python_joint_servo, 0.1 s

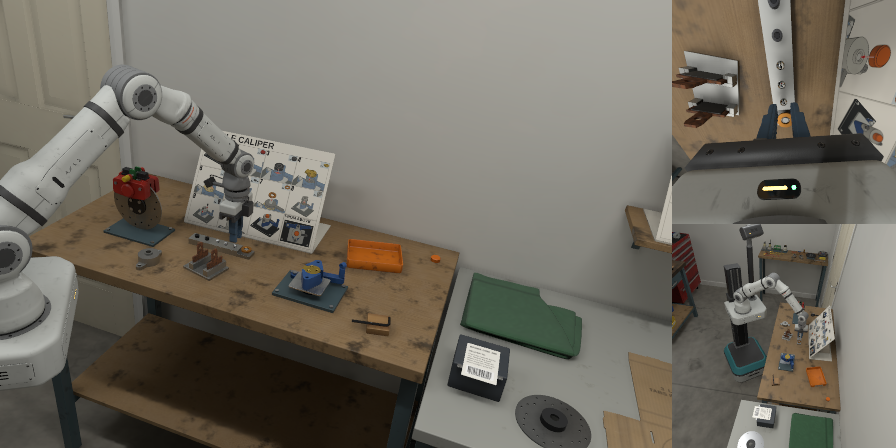R joints -34 47 87 0 46 68, 565 340 56, 0 0 -100, 56 83 0, 18. Torso joints 541. Base. Camera 379 -1023 852, 29 83 -47, 95 -28 10
arm.servo_j([-0.592, 0.814, 1.523, 0.003, 0.808, 1.188])
arm.gripper.move(0.018)
torso.move(0.541)
base.move(0.000, 0.000, 0.000)

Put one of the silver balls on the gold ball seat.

arm.servo_j([-0.593, 0.821, 1.526, 0.003, 0.798, 1.189])
